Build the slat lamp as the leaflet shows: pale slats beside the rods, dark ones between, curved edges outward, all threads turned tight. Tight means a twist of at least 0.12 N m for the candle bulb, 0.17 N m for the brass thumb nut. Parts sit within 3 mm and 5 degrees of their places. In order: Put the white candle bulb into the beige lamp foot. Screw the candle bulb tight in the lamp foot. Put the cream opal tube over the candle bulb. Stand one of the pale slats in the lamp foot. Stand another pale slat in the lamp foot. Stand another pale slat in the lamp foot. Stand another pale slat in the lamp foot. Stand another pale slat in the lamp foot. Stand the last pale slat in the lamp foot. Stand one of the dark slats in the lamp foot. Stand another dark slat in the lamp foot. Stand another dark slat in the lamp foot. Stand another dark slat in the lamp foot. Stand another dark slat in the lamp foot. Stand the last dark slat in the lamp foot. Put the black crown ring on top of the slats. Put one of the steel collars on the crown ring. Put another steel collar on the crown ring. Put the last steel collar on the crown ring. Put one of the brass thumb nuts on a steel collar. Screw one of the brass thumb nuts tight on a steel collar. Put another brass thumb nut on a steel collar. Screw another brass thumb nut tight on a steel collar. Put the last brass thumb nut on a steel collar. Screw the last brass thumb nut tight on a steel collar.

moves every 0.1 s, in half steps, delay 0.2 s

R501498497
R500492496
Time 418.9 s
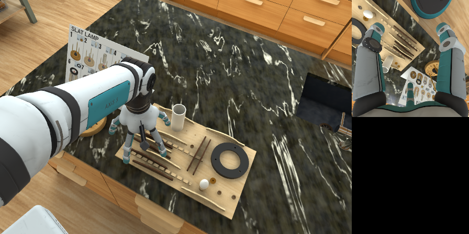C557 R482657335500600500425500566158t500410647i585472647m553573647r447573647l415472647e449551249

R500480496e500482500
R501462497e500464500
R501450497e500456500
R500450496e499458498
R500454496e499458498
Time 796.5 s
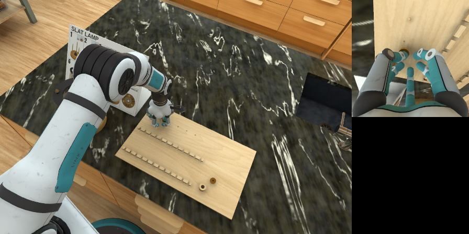C557 R495730396500600500410500457032t500476648i522493646m514519647r486519647l478493646e467591333

R530476514t500501499
R520488508
R507496501
hold
hold
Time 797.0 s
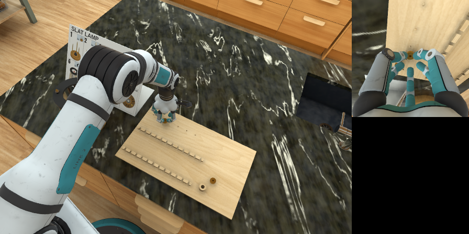C557 R500726398499600500409499458031t500476647i522493646m514519647r486519647l478493646e469591332

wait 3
R501508497
R501518497
R500522496
R501520497
R501520497
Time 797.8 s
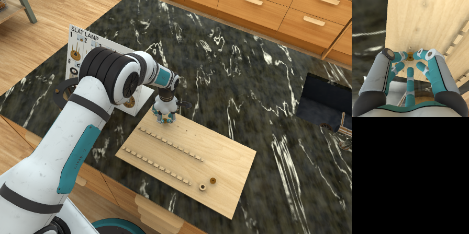C557 R500728398499600500409499458031t500476647i522493646m514519647r486519647l478493646e470594333

R500518496
R501512497
R501506497
hold
hold
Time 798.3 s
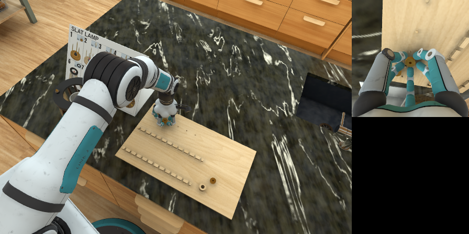C557 R500733398499600500409499458031t500476647i522493646m514519647r486519647l478493646e470597334

Rt500502500i499500501m499498500r501498500l501500501
Rt500506500i496501501m497496500r503496500l504501501
Ri496501500r503495500l505501500
Rt500506500i494502500m496496500r503495500l506502500
Rt500506500i494502500m496496500r504495500l506502500
Rt500501499m499499499r501499499l501501499
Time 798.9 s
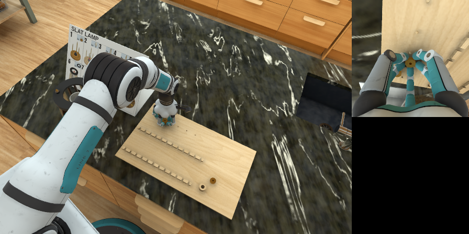C557 R500733398499600500409499458023t500481647i519494647m512516647r488516647l481494647e470597334

Rt500504498i495501497m497495497r504495497l505502497
R498500496t500507496i491503494m494491494r507491494l510503494
Rt500509495i489504493m493490493r508489493l512503493
R499494498t500506497i493503496m495493496r506492495l509502496
R501488497m495494496l508502496
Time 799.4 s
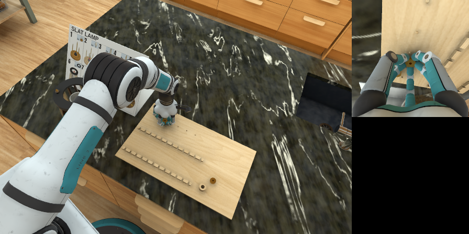C557 R500733398499600500409499458019t500483647i517494647m511514647r489514647l483495647e470597334

R501480497r505493496
R500474496
R501468497
R501466497
R501472497
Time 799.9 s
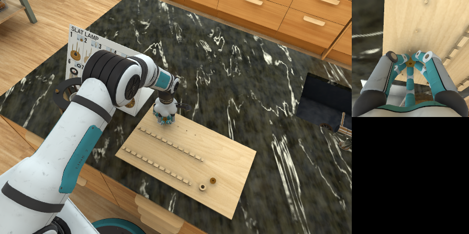C557 R500729398499600500409500458019t500483647i517494647m511514647r489514647l483495647e470594333

R499482498
R499492498
hold
hold
R490464498
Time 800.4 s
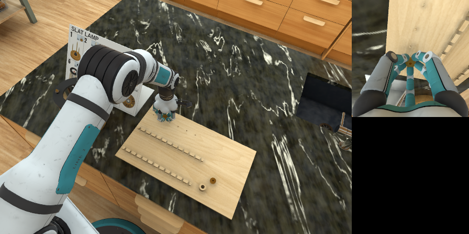C557 R500725398499600500409499458019t500483647i517494647m511514647r489514647l483495647e469591332

R478428500500498500500
R467398501500496500500t500506497i492503495m494494496r506493495l508501496
R461392502498494501500
R455388505500484500500i491503495r507493495l509501496
R446394505500472500500t500507496i490503495m494492495r508492494l510502495
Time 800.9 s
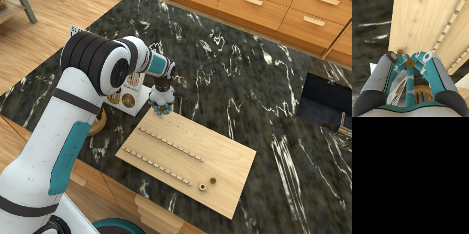C557 R494706399500600500410500456019t500483647i517495646m510514647r489514647l483494647e464577327

R429408506498464501500t500508496m493491495r508491494l511503495
R411426511498460501500
R397444514498454501500i489503494l511503494
R390458513499450503500
R387464512499450503500
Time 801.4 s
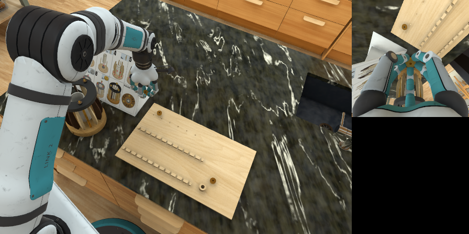C557 R476685402500600500427500432019t500483647i517494646m510514647r489514647l483495647e454565322

R387466512500452500500
R386466513500452500500
R387466512499454503500
R393468514501460502500
R401472512501466502500
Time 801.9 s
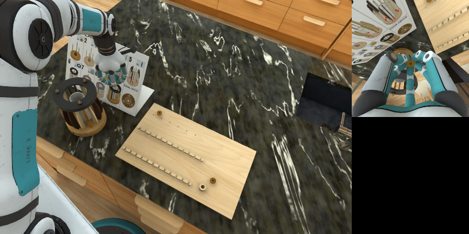C557 R442675407500600499469499405019t500483647i517494646m510514647r489514647l483495647e437560320

R411480509500474500500
R425488506500482500500
R440498505501490502500
R457504504
R478504500
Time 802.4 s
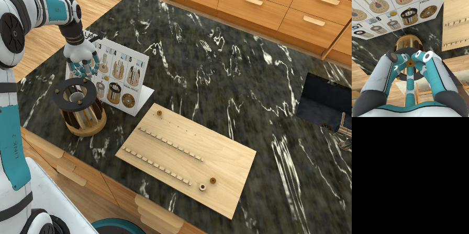C557 R421671410501600499490499400019t500483647i517494646m510514647r489514647l483495647e429560320

hold
hold
Ri490504495m492491494l511501495
hold
hold
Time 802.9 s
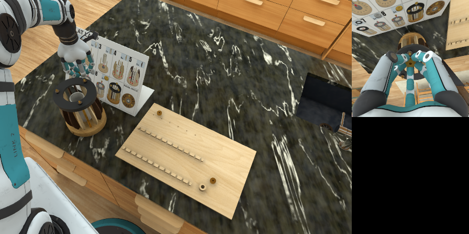C557 R417672411500600499491499400019t500483647i517494646m510514647r489514647l483495647e427561321

hold
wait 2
R499504498
R497512499
R497518499m493491494l511503494
R499518498
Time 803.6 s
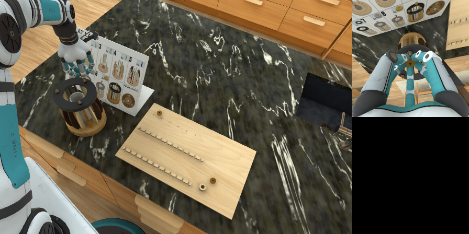C557 R416673411500600499491499400019t500483647i517495646m510514647r489514647l483494647e426562322

R501516497
R503512496
R501508497
R500506496
R500506496
